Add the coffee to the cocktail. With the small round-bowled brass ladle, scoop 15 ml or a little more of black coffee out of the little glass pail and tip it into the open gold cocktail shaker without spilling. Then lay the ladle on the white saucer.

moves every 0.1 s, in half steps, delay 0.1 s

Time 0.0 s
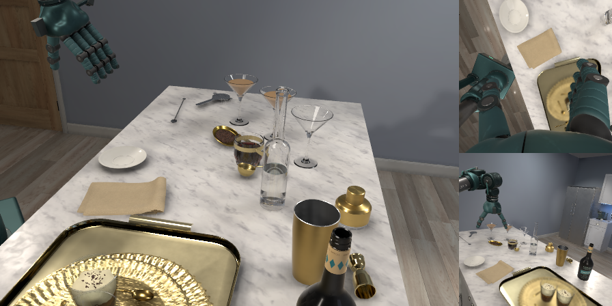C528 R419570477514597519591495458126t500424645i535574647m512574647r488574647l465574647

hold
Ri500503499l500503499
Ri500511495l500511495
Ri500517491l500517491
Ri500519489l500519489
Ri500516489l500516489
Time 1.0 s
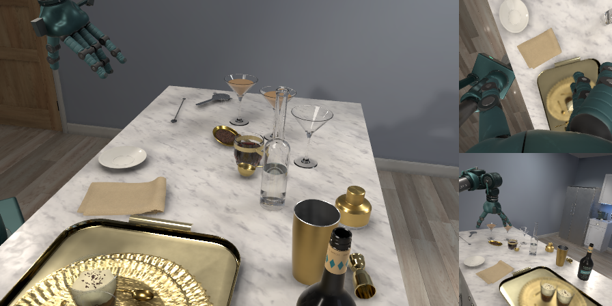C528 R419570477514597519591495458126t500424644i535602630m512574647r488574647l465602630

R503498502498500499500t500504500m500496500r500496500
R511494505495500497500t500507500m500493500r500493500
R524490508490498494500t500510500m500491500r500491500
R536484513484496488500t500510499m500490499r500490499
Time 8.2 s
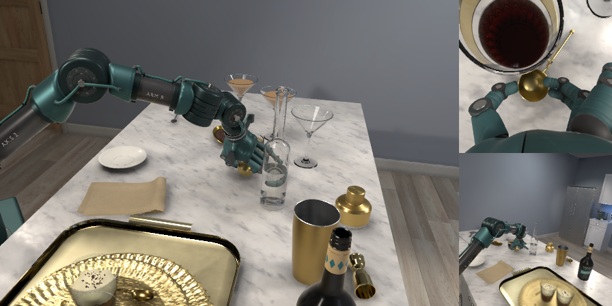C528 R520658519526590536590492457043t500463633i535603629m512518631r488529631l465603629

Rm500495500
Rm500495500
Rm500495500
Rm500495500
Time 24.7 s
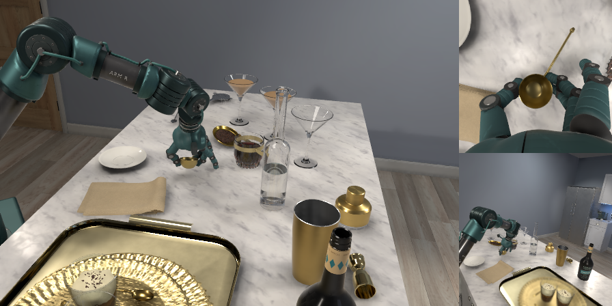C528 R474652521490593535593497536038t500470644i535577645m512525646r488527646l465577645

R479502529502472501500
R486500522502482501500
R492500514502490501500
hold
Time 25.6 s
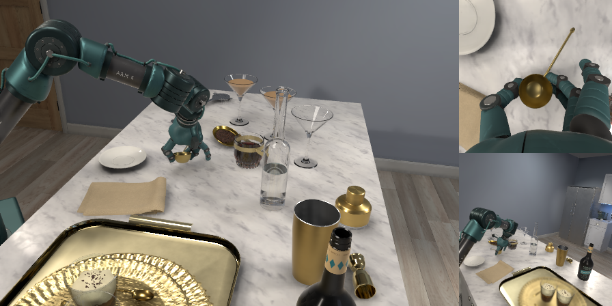C528 R470653527483593534585497552038t500470644i535577645m512525646r488527646l465577645

R500516500
R500520500502498497500
R500520500502498497500
R500516500
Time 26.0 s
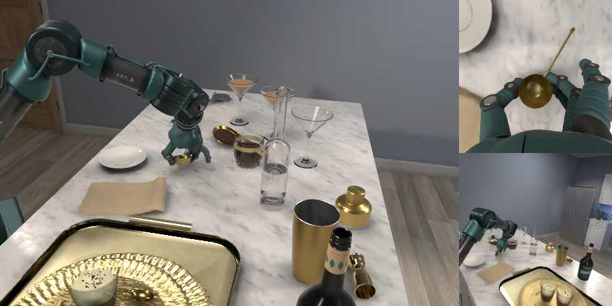C528 R470656527485592535585494553038t500470644i535577645m512525646r488527646l465577645

R499514502501500498500
R499510502
R500506500501500498500
hold
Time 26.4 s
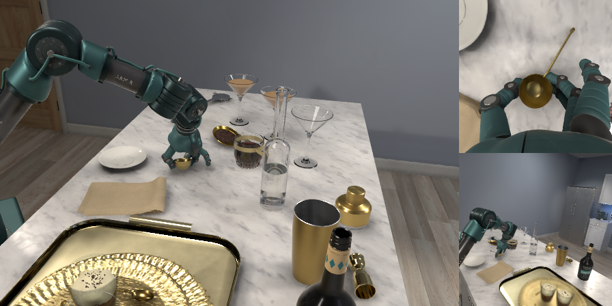C528 R470659527485592535585493553038t500470644i535577645m512525646r488527646l465577645

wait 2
Rt500505500i500502499m500498500r500494499l500502500
Rt500495503i500508496m500511503r500507503l500508496
Rt500473505i500516491m500524504r500522504l500516491
Rt500459501i500517489m500540502r500538501l500519488
Rt500462498i500513491m500538497r500538497l500516489
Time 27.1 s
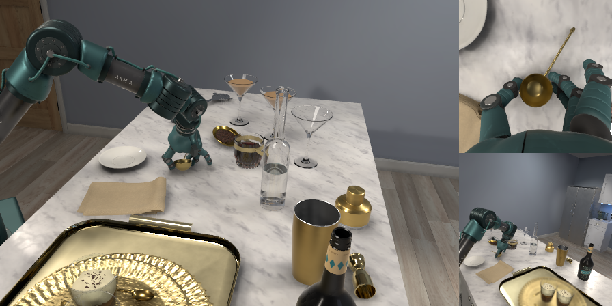C528 R470659527486592535585493553065t500458648i535588640m512541650r488541650l465589639

Rt500472495i500510493l500510492
Rt500486497m500512497r500512497
Rt500491497i500505496
hold
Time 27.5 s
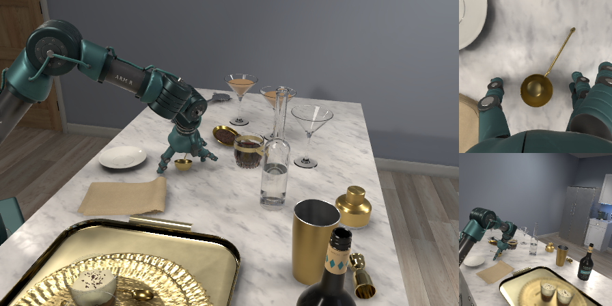C528 R470659527486592535585493553125t500429646i535600631m512572647r488572647l465601630

hold
R499490506t500501499m500496500r500496500
R497480512t500505499m500493500r500493500
R494472520497502498500t500508500m500490500r500490500
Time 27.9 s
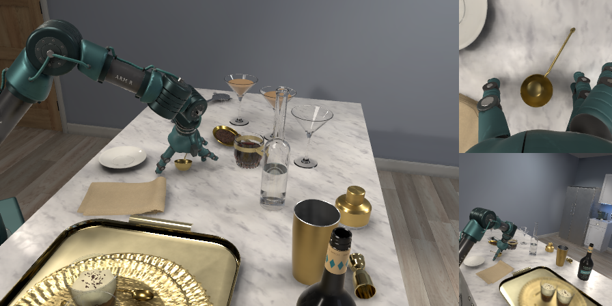C528 R469657528486592536585493553126t500427645i535602629m512572647r488571647l465602629

R493472526492506497500t500510499m500490499r500490499
R491478530489510495500t500509499m500490499r500490499
R492488528485514493500t500508500m500490500r500490500
R493492526485516490500t500507499m500490500r500490500
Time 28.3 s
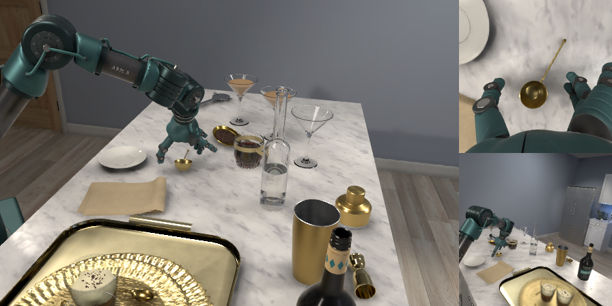C528 R468653533489595531587494549103t500437645i535602629m512558646r488558646l465602629

R497494524485516490500t500507499m500489500r500489500
R500496519486516489500t500507500m500489498r500489498
R504494517486516489500t500508499m500488493r500489493
R504494517484516488500t500509500m500489489r500489489
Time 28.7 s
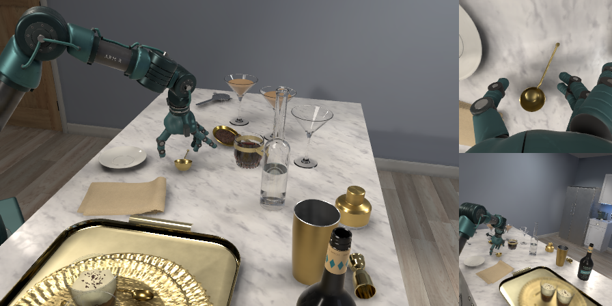C528 R468652537499598521592493539083t500444645i535602629m512545645r488544645l465602629

R504496517484516488500t500510499m500490487r500489487
R502496515487514487500t500510496m500490491r500490491
R505496515487514487500t500511492m500490495r500490495
R505496515485516486500t500510489m500490498r500490498
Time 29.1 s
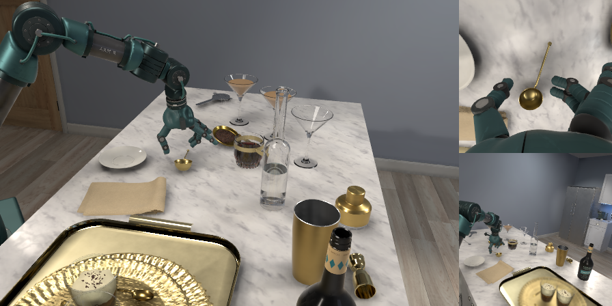C528 R469651540508599511595489530058t500454643i535602629m512531632r488530632l465602629

R505498515485516486500t500510487m500490499r500490499
R503498514485516486500t500509490m500495500r500495500
R504498512485514486500t500509494m500495500r500495500
R505498515485514486500t500508498m500495500r500495500
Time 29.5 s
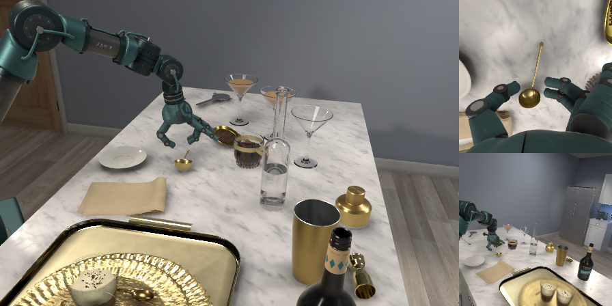C528 R470650542517599501596483522037t500466630i535602629m512521631r488521630l465602629

R505500515486516484500t500507500
R503504514486516484500t500508501
R504508512486516484500
R504512512486514484500t500506500
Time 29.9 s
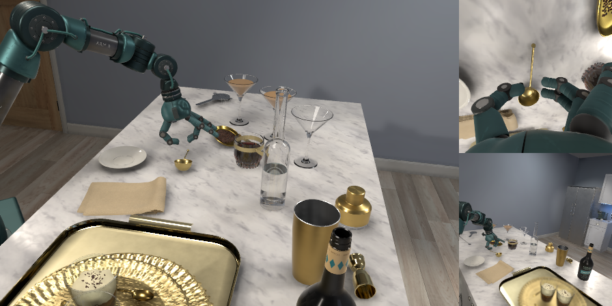C528 R471650545526596489596475513024t500474628i535602629m512517631r488516630l465602629

R504514512486514484500t500505500
R501514510490510486500t500505499
R502514508492508490500t500502498i500499501m500497499r500498499l500499501
R501506503494504494500t500501499i500501500m500499500r500500501l500501500
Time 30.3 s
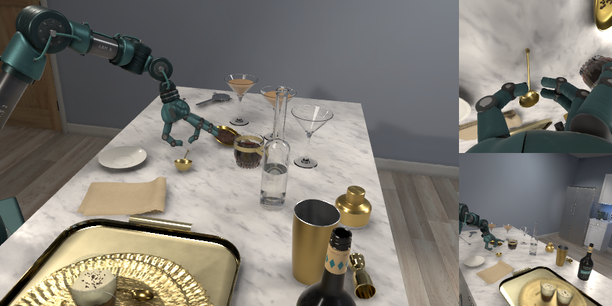C528 R472653547535591478594466506018t500480629i535602629m512516631r488516630l465602629

R502504501t500501500r500499500
Rm500501500r500501500
Rt500501500
Rt500501500m500501500
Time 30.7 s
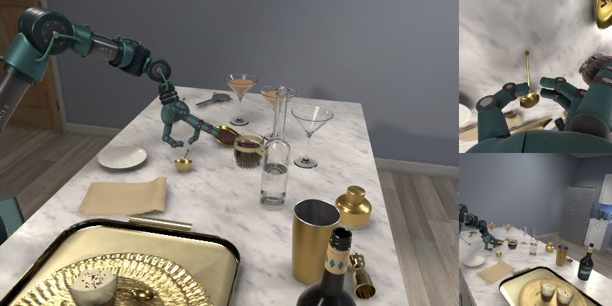C528 R472653547536590475593464506016t500481628i535602630m512515630r488515630l465602630

R500506500
R500516500
R500526500
R500530500
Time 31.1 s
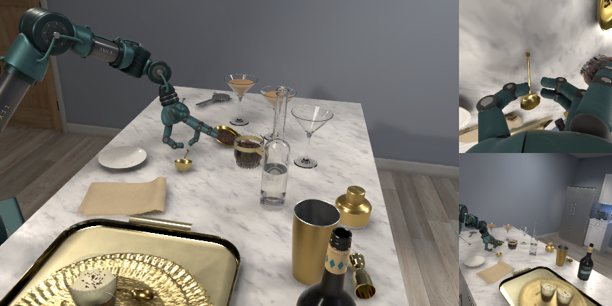C528 R472656547536590475593464506017t500481628i535601630m512516630r488516630l465602630

R500530500501500498500
R500528500
R500520500
R500514500
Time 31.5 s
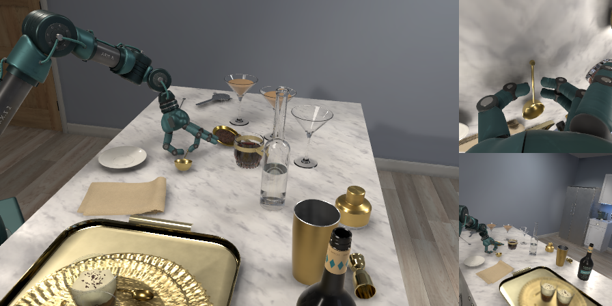C528 R473662547537590476593464506017t500481628i535601630m512516630r488516630l465602630

hold
R500504500
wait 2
Rt500503500m500497500r500497500
Rt500505500m500495500r500495500
hold
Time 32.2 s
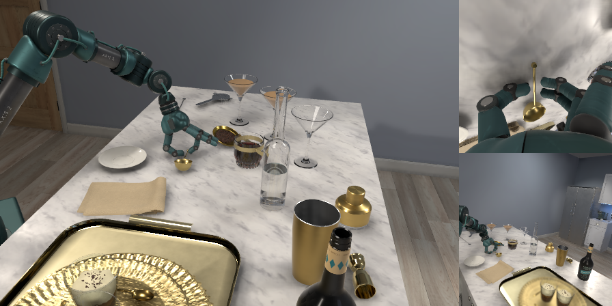C528 R472662547536590476593464506014t500483628i535601630m512515630r488515630l465602630

Rm500495500r500495500
Rt500503500m500495500r500495500
Rt500503500m500495500r500495500
Rt500504500m500495500r500495500
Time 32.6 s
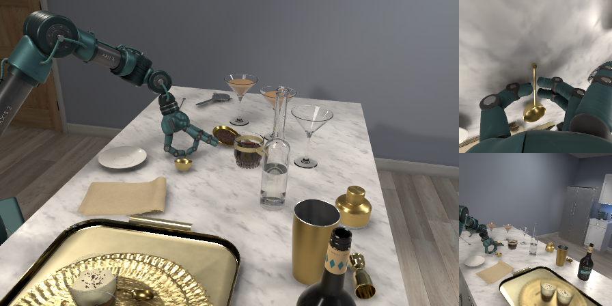C528 R472662547536590476593464506005t500486628i535601630m512509631r488509630l465602630

Rt500504500m500496500r500496500
Rt500499500m500499500r500501500
Rt500502498i500500499m500498498r500498498l500499500
Ri500499501l500498502
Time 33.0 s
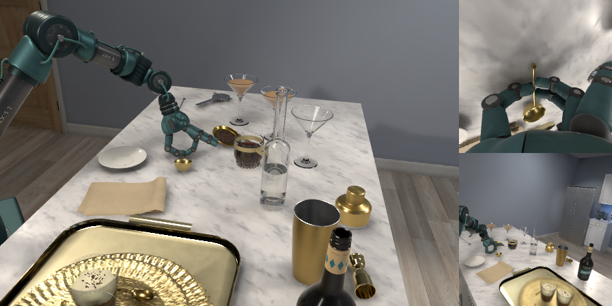C528 R473662547536590476593464506000t500488628i535601630m512506631r488507631l465602630

Rt500503499i500498502m500497499r500497499l500498502
Rm500497499
Ri500499501l500499500
Rl500499501
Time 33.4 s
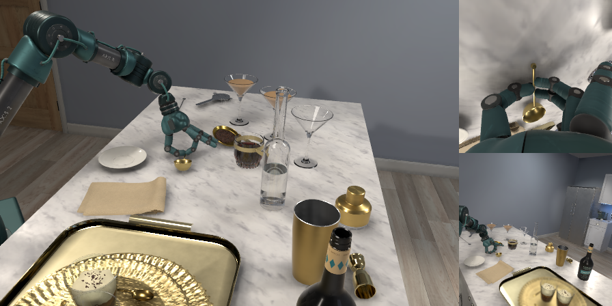C528 R473663547537590476593464506000t500488628i535599633m512506631r488506630l465599633

hold
Rl500497502
Rl500499500
R500500500
